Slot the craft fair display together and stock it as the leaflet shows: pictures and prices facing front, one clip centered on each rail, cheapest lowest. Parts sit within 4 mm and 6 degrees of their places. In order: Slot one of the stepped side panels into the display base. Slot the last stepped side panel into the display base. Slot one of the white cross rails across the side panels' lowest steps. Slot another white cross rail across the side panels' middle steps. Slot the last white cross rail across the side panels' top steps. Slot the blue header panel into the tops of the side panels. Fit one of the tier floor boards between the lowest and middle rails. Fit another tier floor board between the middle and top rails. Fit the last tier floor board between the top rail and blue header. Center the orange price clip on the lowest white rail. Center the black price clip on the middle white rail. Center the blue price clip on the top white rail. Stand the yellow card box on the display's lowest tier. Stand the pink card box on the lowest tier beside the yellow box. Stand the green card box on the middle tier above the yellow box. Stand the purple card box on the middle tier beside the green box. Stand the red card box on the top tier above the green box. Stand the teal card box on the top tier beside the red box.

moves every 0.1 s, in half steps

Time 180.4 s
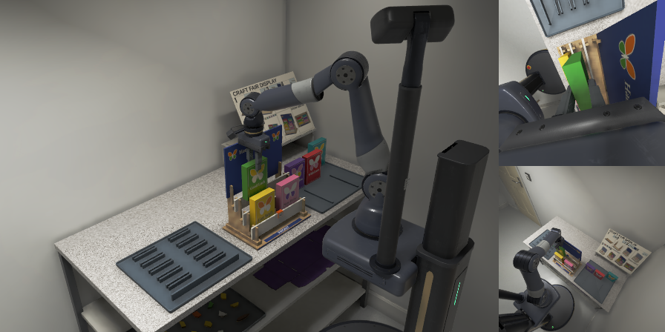C528 R502694604500600501431500572027e572599572

R499548501
R499556501
R497556500
R500548500
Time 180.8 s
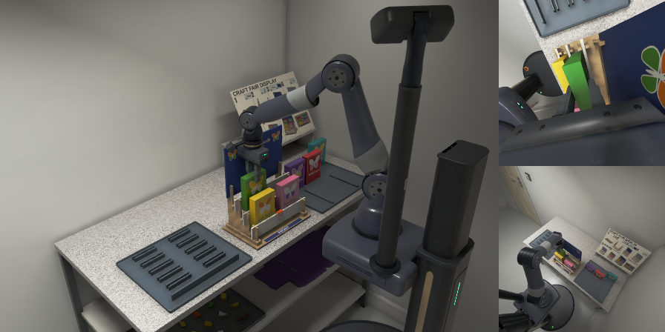C528 R501706604500600500431500572027e567601575

R501538501
R501524501
R503514500
hold
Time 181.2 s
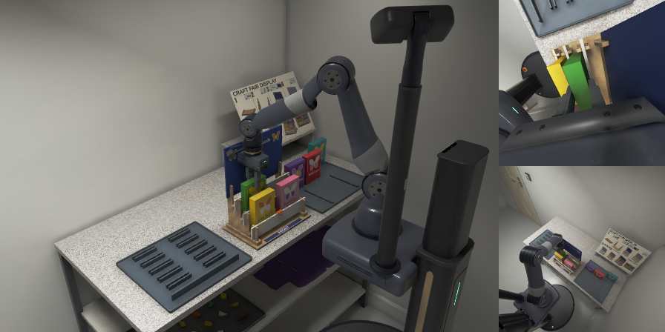C528 R501711604500600500431500572027e564603576

R503500500501500501513
hold
hold
hold
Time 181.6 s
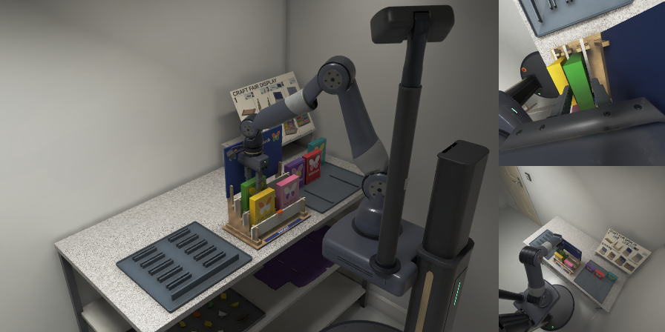C528 R501711604500600501431499572040e564603576

hold
hold
R501480501
R501460501
R504454501
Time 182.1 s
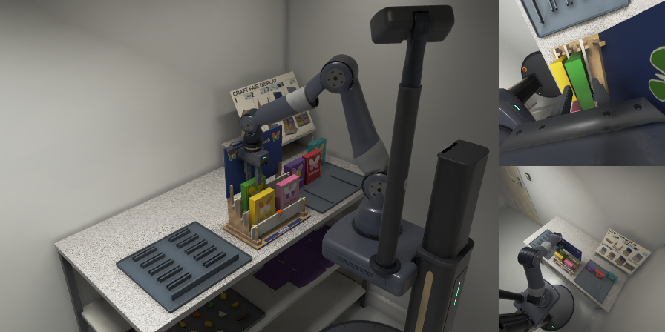C528 R501706604500600501431499572040e566602575

R509460502500500500506
R517470508
R529482513
R539492517
